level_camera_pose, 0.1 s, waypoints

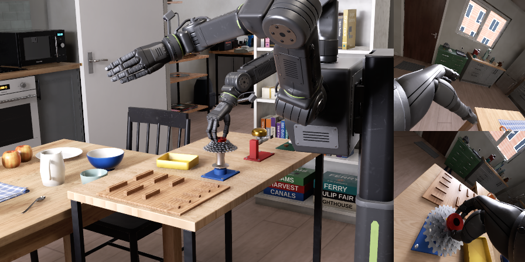R 68 442 1765, 0 100 0, -76 0 -65, 34, tips 9 18 104, 21 64 105, 4 64 105, -8 34 49, -18 34 44. L -183 143 1276, -83 45 34, 38 0 93, 81, tips 13 10 103, 18 -89 104, 3 -89 105, -11 -90 102, -24 -88 86. Base. Camera 567, -1 23 97, 100 3 0
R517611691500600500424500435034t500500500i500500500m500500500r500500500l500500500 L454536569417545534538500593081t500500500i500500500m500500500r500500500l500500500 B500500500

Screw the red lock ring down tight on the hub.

R517611691499600500400499502019t510530489i497481495m500484495 L454536569417544534538500593081
